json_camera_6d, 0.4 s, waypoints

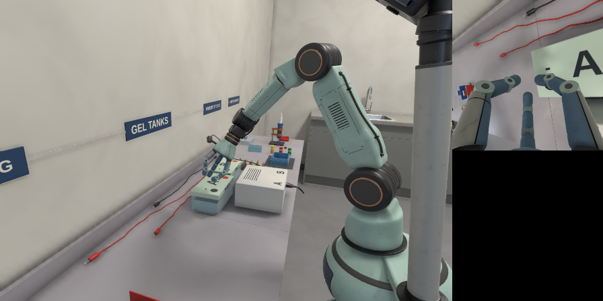R -64 94 981, -53 84 3, 73 44 52, 28, tips 0 -22 147, 19 11 147, -19 11 146. Base. Camera 542, 3 -96 -29
{"arm": {"position": [-0.064, 0.094, 0.981], "rotation": [-0.421, -0.300, 0.856, 0.733, 0.443, 0.516], "gripper": 0.028, "thumb": [0.000, -0.022, 0.147], "index": [0.019, 0.011, 0.147], "middle": [-0.019, 0.011, 0.146]}, "base": [0.000, 0.000, 0.000]}

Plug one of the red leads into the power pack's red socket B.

{"arm": {"position": [-0.187, 0.158, 0.922], "rotation": [-0.793, -0.199, 0.575, 0.469, 0.403, 0.786], "gripper": 0.028, "thumb": [0.000, -0.022, 0.147], "index": [0.019, 0.011, 0.147], "middle": [-0.019, 0.011, 0.146]}, "base": [0.000, 0.000, 0.000]}
